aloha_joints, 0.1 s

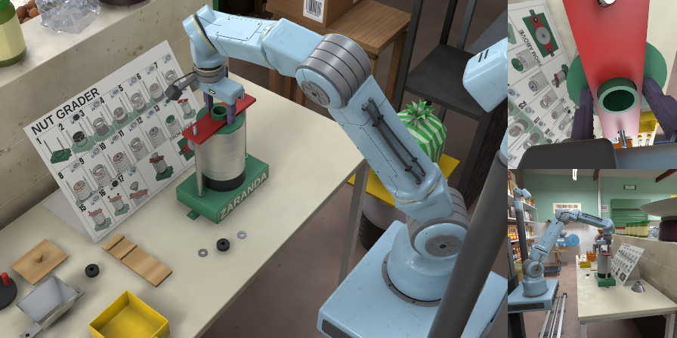R joints -37 31 -43 86 -3 85 55, 580 80 239, 0 1 -100, -100 -1 0, 51. Torso joints 503. Base. Camera -158 844 1091, 45 -55 -70, -78 -63 0
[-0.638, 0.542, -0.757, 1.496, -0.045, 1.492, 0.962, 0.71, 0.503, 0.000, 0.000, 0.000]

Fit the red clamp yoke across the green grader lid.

[-0.638, 0.543, -0.757, 1.498, -0.043, 1.489, 0.962, 0.85, 0.503, 0.000, 0.000, 0.000]
